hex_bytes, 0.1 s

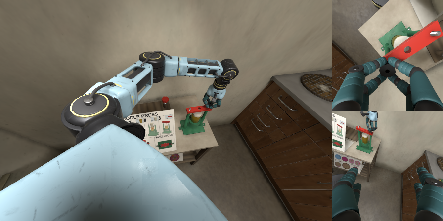R 523 301 -58, -11 58 81, 89 -31 34, 112, tips 19 -66 131, 19 66 131, -19 66 131, -19 -66 131. L 250 494 400, 0 100 0, -89 0 46, 1, tips 19 7 130, 19 -10 130, -19 -9 130, -19 8 130. Base. Head 49 54. Camera 754, 0 81 58, 100 0 0

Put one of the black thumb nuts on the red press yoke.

8008008008008008000008008008008008008008008008008008008007FB80081E800800800FFF800800800800800800800800800800800800800800800800800
